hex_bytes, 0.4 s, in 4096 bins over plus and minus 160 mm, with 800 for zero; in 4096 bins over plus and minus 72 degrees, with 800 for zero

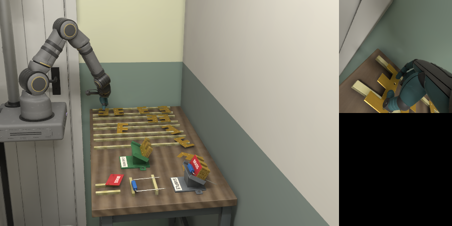R -314 752 1994, 5 100 -1, -5 1 100, 18, tips 14 18 91, 14 61 91, 6 37 62. Base. Camera 1626, 1 36 93, 100 -3 0

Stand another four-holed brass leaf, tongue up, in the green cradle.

84B82380980080E7D6C60800800800800800800800800800800800800
